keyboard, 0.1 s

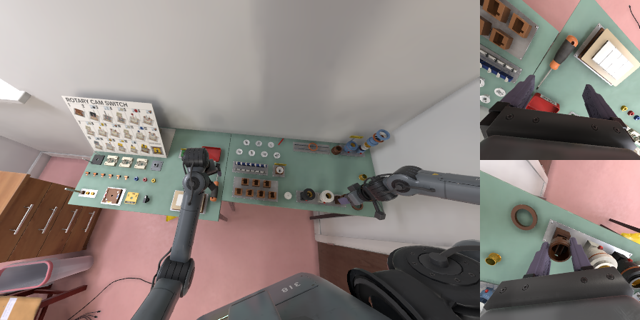R 491 755 122, 0 100 0, -88 0 -47, 39. L -144 694 211, 0 100 0, -94 0 -33, 94. Base. Camera 820, 0 92 39, 100 0 0

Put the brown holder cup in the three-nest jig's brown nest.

R> f4 x10
